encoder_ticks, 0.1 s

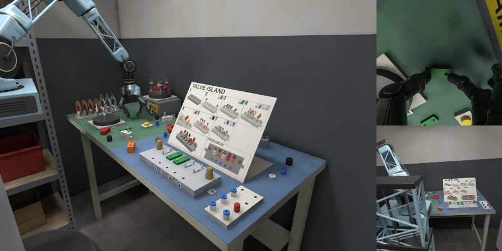R joints -47 50 -29 108 43 32 18, 635 263 36, 1 0 -100, 88 -48 1, 33, tips 0 -29 175, 30 111 167, 0 28 177, -30 110 168. Torso joints 594. Base. Camera 150 -1007 443, 54 77 -35, 82 -57 0
1513,2621,1721,3278,2535,2414,2256,33,0,-29,175,30,111,167,0,28,177,-30,110,168,594,0,0,2048

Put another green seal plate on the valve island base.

1498,2589,1690,3307,2538,2430,2277,18,0,-20,172,30,105,171,0,14,173,-30,105,171,594,0,0,2048
